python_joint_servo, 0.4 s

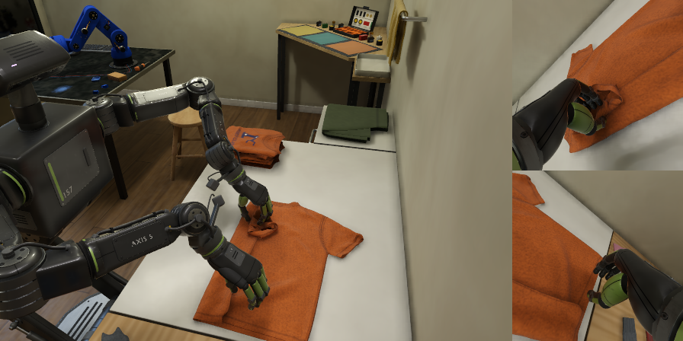R joints 99 35 -102 91 63 -66 68, 598 -147 94, 0 -1 -100, 100 -5 0, 35, tips 15 22 124, 21 72 125, 4 72 125, -13 73 122, -28 75 109. L joints 95 43 -107 106 54 -61 74, 534 156 29, -2 0 -100, -100 5 2, 22, tips 15 -29 124, 21 -66 125, 4 -67 125, -13 -65 122, -28 -67 110. Torso joints 327. Base. Camera 771 -657 776, -22 80 -56, 97 26 -2
right.servo_j([1.729, 0.609, -1.783, 1.597, 1.098, -1.148, 1.183])
right.gripper.move(0.035)
right.move_thumb(0.015, 0.022, 0.124)
right.move_index(0.021, 0.072, 0.125)
right.move_middle(0.004, 0.072, 0.125)
right.move_ring(-0.013, 0.073, 0.122)
right.move_little(-0.028, 0.075, 0.109)
left.servo_j([1.659, 0.742, -1.873, 1.850, 0.950, -1.064, 1.285])
left.gripper.move(0.022)
left.move_thumb(0.015, -0.029, 0.124)
left.move_index(0.021, -0.066, 0.125)
left.move_middle(0.004, -0.067, 0.125)
left.move_ring(-0.013, -0.065, 0.122)
left.move_little(-0.028, -0.067, 0.110)
torso.move(0.327)
base.move(0.000, 0.000, 0.000)

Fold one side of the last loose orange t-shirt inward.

right.gripper.move(0.036)
right.move_index(0.021, 0.071, 0.125)
right.move_ring(-0.013, 0.072, 0.121)
right.move_little(-0.028, 0.074, 0.109)
left.servo_j([1.657, 0.736, -1.870, 1.832, 0.956, -1.059, 1.274])
left.gripper.move(0.000)
left.move_thumb(0.017, -0.047, 0.118)
left.move_index(0.020, -0.056, 0.122)
left.move_middle(0.004, -0.061, 0.123)
left.move_ring(-0.013, -0.061, 0.122)
left.move_little(-0.028, -0.062, 0.110)
